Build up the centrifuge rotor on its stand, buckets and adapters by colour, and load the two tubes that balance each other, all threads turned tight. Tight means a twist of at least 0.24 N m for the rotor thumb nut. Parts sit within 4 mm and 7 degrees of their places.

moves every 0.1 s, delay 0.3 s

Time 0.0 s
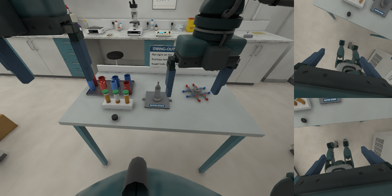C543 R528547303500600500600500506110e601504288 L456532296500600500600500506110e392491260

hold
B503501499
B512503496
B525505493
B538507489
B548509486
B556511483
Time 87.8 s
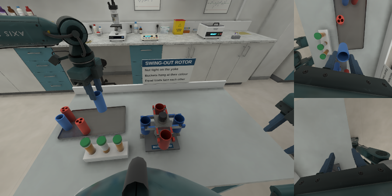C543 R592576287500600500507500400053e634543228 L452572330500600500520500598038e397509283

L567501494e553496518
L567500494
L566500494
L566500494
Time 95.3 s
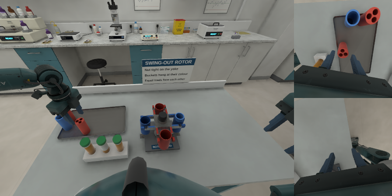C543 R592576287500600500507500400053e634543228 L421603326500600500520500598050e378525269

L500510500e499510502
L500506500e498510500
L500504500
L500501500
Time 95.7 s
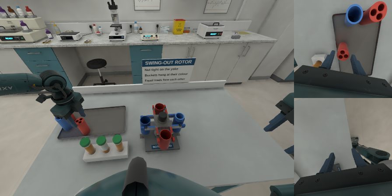C543 R592576287500600500507500400053e634543228 L422608326500600500520500598050e379526270

hold
hold
L500500500500500500482
hold
hold
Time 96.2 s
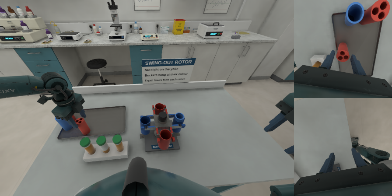C543 R592576287500600500507500400053e634543228 L422609326500600500520500598050e378529270

hold
L500498500
L500489500500500500493
L501477500500500500504
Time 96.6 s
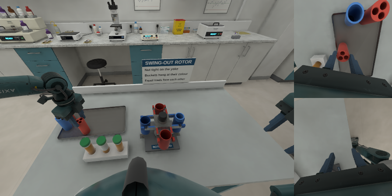C543 R592576287500600500507500400053e634543228 L422609326500600500520500598038e378529270

L504462499500499500500
L511450497500497500500
L529445493500492500500
L547447489499487500500e517470512
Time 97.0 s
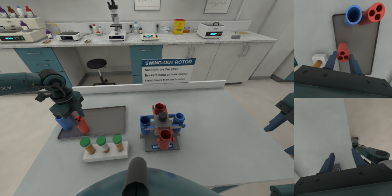C543 R592576287500600500507500400053e634543228 L422606326500600500520500598038e378527269

L559455487499484500500e525468519
L563467486500483500500e530471522
L565483484500482500500e534477525
L565494484500482499500e538480527
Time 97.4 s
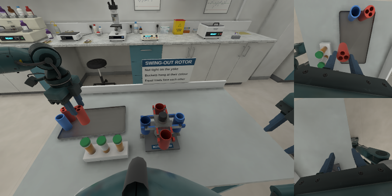C543 R592576287500600500507500400053e634543228 L433583323500600500510500600038e381519270

L566500485500481499500e543482527
L566500485500481499500e547483525
L565500485500482499500e552485522
L565500485501482499500
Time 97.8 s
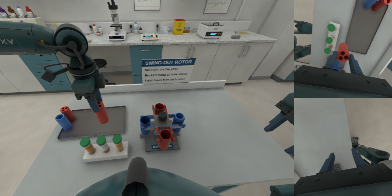C543 R592576287500600500507500400053e634543228 L460575317499600500485500599038e395508281

L566500485501482500500
L566500485500482500500
L563500485500482499500
L556500487500484499500
